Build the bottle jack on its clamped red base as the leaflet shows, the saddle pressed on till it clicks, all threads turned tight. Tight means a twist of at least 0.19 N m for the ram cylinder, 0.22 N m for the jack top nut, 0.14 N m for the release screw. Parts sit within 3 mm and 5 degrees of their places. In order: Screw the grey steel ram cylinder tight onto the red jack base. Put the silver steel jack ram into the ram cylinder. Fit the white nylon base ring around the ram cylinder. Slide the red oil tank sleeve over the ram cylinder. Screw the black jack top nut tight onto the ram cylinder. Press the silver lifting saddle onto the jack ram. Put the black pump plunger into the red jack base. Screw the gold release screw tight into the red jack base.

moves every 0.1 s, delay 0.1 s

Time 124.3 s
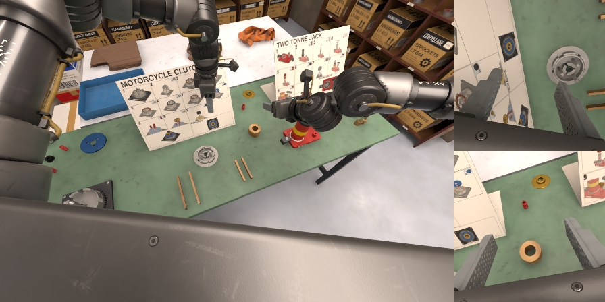C560 R543611364476558577596501529079e623555305 L481619367503600500506500400061e428524333

L442500487502480492500
L443500486502480492500
L443499486502480492500
L442499486502479493500e431506468
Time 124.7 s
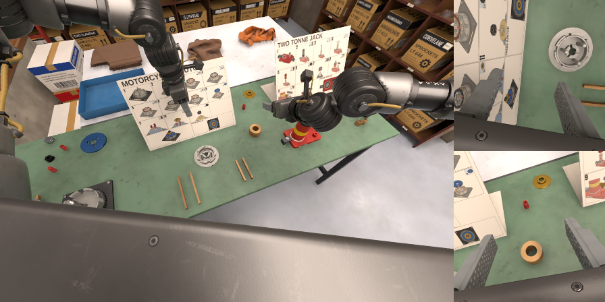C560 R543611364476559577596500530079e624555305 L458619362514599505533501406061e397526325

L442500487503479493500e435507463
L443500488504480493500e439510459
L441500487504480494500
L441499487504480494500
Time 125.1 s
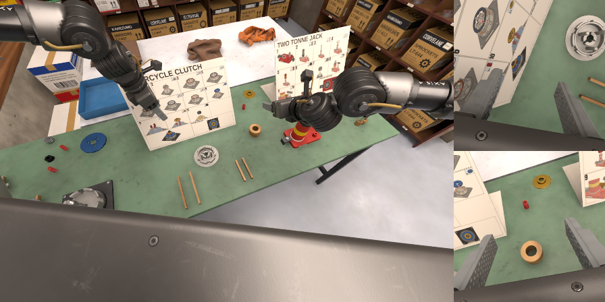C560 R543611364476559577596500530079e624555305 L434619356521597516559500419061e371530308

L442499488505480494500
L441499488506480495500e454527442
L440499488506480496500
L439500488506479496500
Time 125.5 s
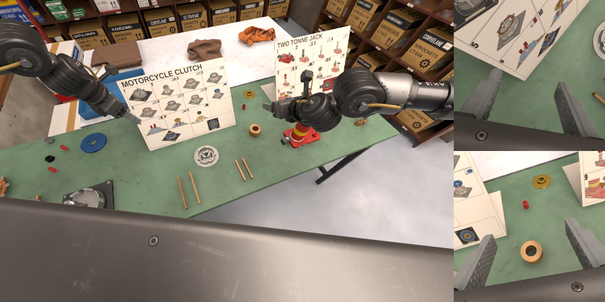C560 R543612364476559577596500530079e624555305 L410619351522593529579500439061e352540285

L440500488507479496500
L440499489507480497500
L440500490507480498500
L438502491507480498500
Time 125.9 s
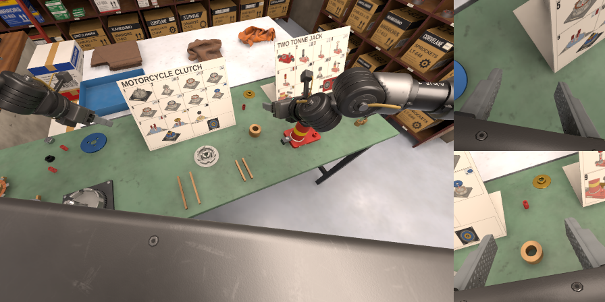C560 R543611364476558577596500530079e624555305 L385619346517588544594500465061e343551261

L439507494507480498500e495524455
L439511498507481499500
L440517502507481500500
L442522505507482501500
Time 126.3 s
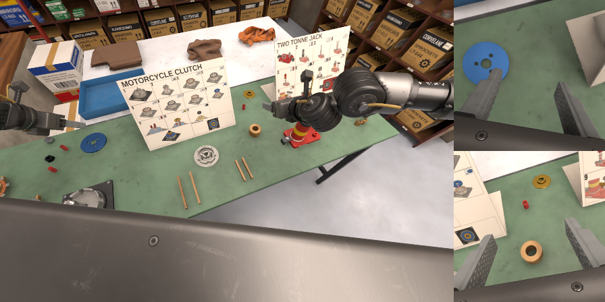C560 R543611364476558577596500529079e624555305 L360622344505583555600499492061e342558246

L443525508507483501500
L444526510507484501500
L443527510506484501500e499490512
L444526510506484502500e499485521
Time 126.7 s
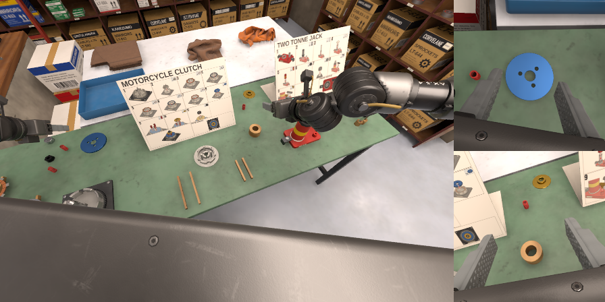C560 R543611364476558577596500529079e624555305 L336632347490578562599500516061e342558246

L444527511506484502500e502489529
L445527511507484503500
L446528512506485503500
L451530511505486503500e510514544
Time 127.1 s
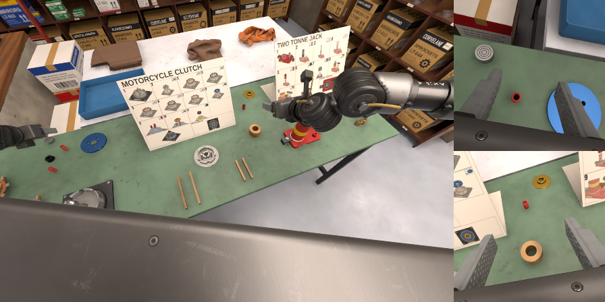C560 R543612364476558577596500529079e624555305 L313643351474572564593500538061e343556259

L464530512504490502500e511522541
L478528510503494501500
L491518507
hold
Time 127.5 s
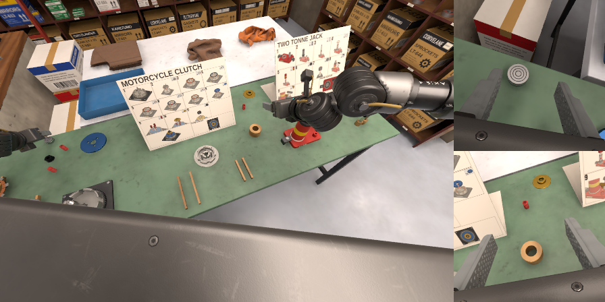C560 R543611364476559577596500529079e624555305 L298654355464568564587500549061e347563272

hold
hold
hold
hold
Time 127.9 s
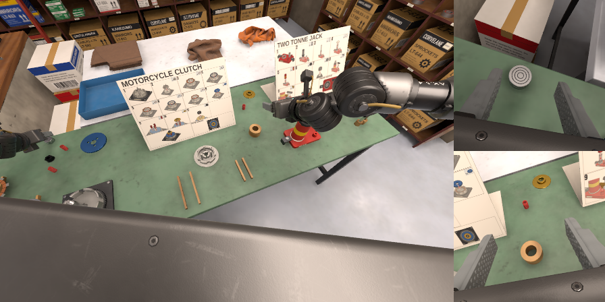C560 R543611364476558577596500529079e624555305 L298655355464568564587500549061e347563273

hold
L501501501
hold
hold
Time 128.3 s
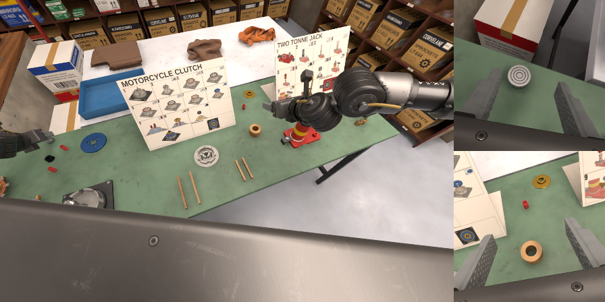C560 R543611364476559577596500529079e624555305 L299655356464568564587500549061e348563273

hold
L494507503500499500500
L488514507
L485522511
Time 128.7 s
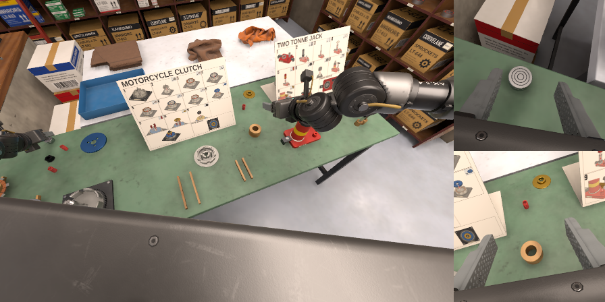C560 R543611364476558577596500529079e624555305 L296658357464568564587500550061e349567277

L486525512
L491522509
L496514505500500501500
L499506502
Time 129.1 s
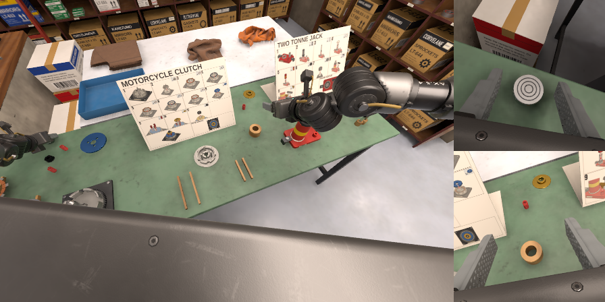C560 R543611364476559577596500529079e624555305 L292667360464568563587500549061e357580284

hold
hold
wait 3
L500499499
L499498499
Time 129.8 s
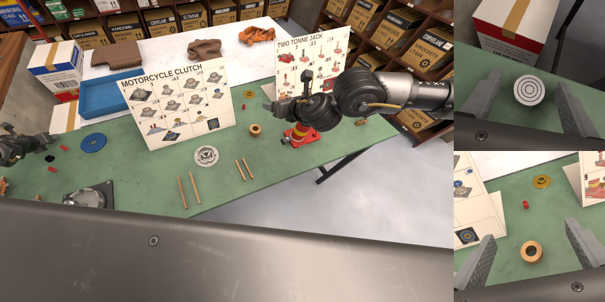C560 R543611364476559577596500529079e624555305 L292667361464568564587500549061e357581285

hold
hold
hold
L500500500500500500460
L500500500500500500460
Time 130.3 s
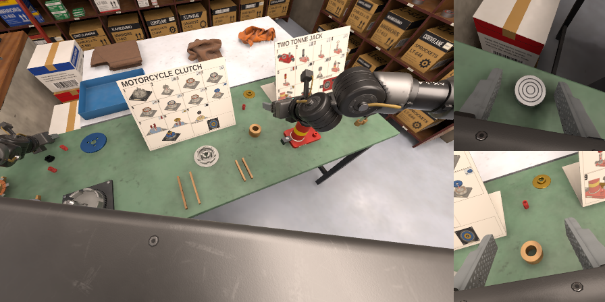C560 R543611364476559577596500529079e624555305 L292667361464568563587500549060e357581284

L501500500500500500460
L501500499500500500460
L500500499500500500467
hold
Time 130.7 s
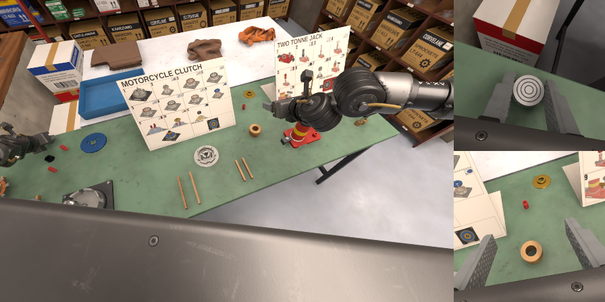C560 R543611364476559577596500529079e624555305 L292667361464568564587500549033e357581284

L501490500
L503474499
L513462497500502500500
L532461494500505500500
